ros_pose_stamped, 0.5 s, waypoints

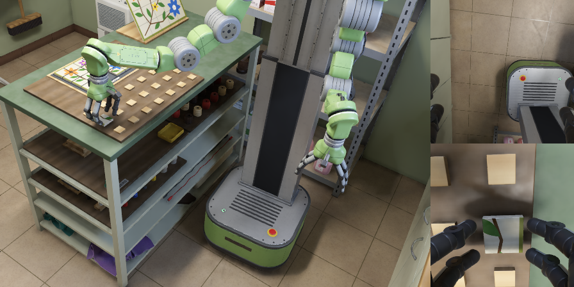R 496 -500 49, -1 0 -100, 100 -10 -1, 52, tips 18 -34 146, 18 34 146, -18 34 146, -18 -33 146. L 370 271 50, 0 0 -100, 0 -100 0, 126, tips 18 74 147, 18 -74 147, -18 -74 147, -18 74 147. Base. Camera 1449 356 1034, -69 -30 -66, -46 88 8
right_pose: {position: {x: 0.4960, y: -0.4998, z: 0.0489}, orientation: {x: -0.740, y: -0.673, z: 0.003, w: 0.002}}
right_gripper: {position: 0.0517}
right_thumb: {thumb_x: 0.0184, thumb_y: -0.0339, thumb_z: 0.1461}
right_index: {index_x: 0.0184, index_y: 0.0338, index_z: 0.1465}
right_middle: {middle_x: -0.0184, middle_y: 0.0337, middle_z: 0.1464}
right_ring: {ring_x: -0.0184, ring_y: -0.0334, ring_z: 0.1463}
left_pose: {position: {x: 0.3697, y: 0.2711, z: 0.0500}, orientation: {x: -1.000, y: 0.000, z: 0.001, w: 0.001}}
left_gripper: {position: 0.1261}
left_thumb: {thumb_x: 0.0184, thumb_y: 0.0740, thumb_z: 0.1466}
left_index: {index_x: 0.0184, index_y: -0.0741, index_z: 0.1465}
left_middle: {middle_x: -0.0184, middle_y: -0.0741, middle_z: 0.1465}
left_ring: {ring_x: -0.0184, ring_y: 0.0741, ring_z: 0.1465}
base: {forward: 0.0000, left: 0.0000, turn_left: 0.000}

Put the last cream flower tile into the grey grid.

right_pose: {position: {x: 0.4967, y: -0.5001, z: 0.0355}, orientation: {x: -0.737, y: -0.676, z: 0.004, w: 0.002}}
right_gripper: {position: 0.0416}
right_thumb: {thumb_x: 0.0184, thumb_y: -0.0297, thumb_z: 0.1461}
right_index: {index_x: 0.0184, index_y: 0.0277, index_z: 0.1465}
right_middle: {middle_x: -0.0184, middle_y: 0.0287, middle_z: 0.1464}
right_ring: {ring_x: -0.0184, ring_y: -0.0284, ring_z: 0.1463}
left_pose: {position: {x: 0.3693, y: 0.2710, z: 0.0502}, orientation: {x: -1.000, y: 0.000, z: 0.000, w: 0.000}}
base: {forward: 0.0005, left: -0.0002, turn_left: 0.000}
